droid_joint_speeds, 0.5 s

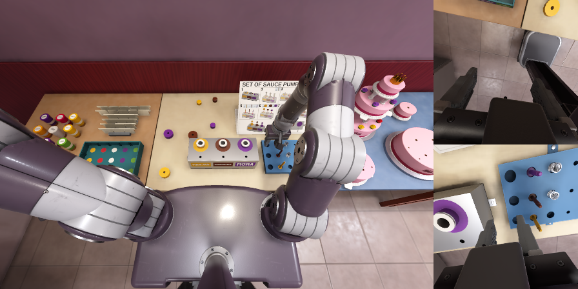R joints 12 31 31 102 2 16 -14, 401 -257 156, 0 1 -100, 1 -100 -1, 37. L joints 71 -8 26 128 0 34 -71, 140 415 317, 0 -1 -100, 1 -100 1, 94. Torso joints 848. Base. Head 0 62. Camera 6 1 884, 47 0 -88, 0 -100 0

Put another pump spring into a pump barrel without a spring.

[0.54, 0.34, -0.05, -0.35, 0.00, 0.06, -0.54, 0.61, 0.00, 0.00, 0.00, 0.00, 0.00, 0.00, 0.00, 0.00, 0.000, 0.000, 0.000, 0.000, 0.00, 0.00]
